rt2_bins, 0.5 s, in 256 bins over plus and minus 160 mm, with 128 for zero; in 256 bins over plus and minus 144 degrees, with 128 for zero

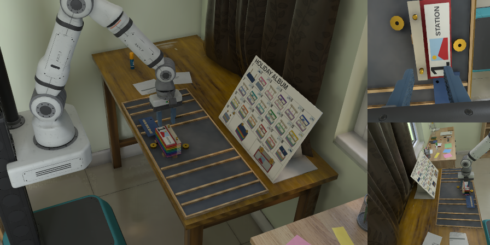R 454 -136 101, 0 0 -100, -100 1 0, 41. Camera -32 -1389 1112, 32 73 -60, 92 -40 1

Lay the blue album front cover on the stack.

0 106 195 95 128 128 128 96
